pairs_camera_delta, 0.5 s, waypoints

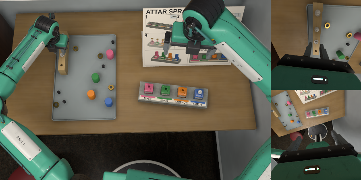R 147 -108 861, 0 31 95, 99 10 -3, 110. L -339 -174 1359, 0 32 95, 99 11 -4, 28. Base. Camera 1344, 0 -32 -95

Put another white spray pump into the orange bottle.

R: position x=+0 y=+0 z=+0 | L: position x=+2 y=+0 z=+0 rotation rx=+0.0 ry=+0.0 rz=+0.0 | base forward=+0 left=+0 turn_left=+0.0
